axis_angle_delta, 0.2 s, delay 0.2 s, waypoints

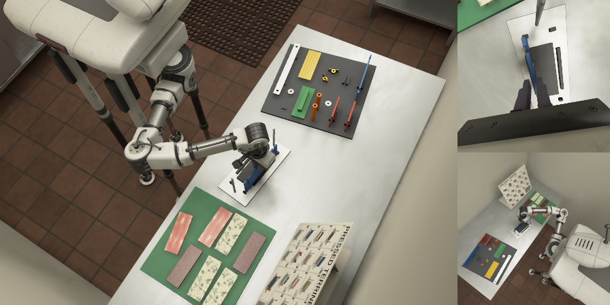R 634 -117 97, -1 -1 -100, -99 12 0, 12. Base. Camera 964 -615 1416, -30 33 -89, 85 53 -9

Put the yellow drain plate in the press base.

position: 0.0 0.1 1.1; rotation: -0.17 0.99 0.03 0.2
base: 0.0 0.0 0.0
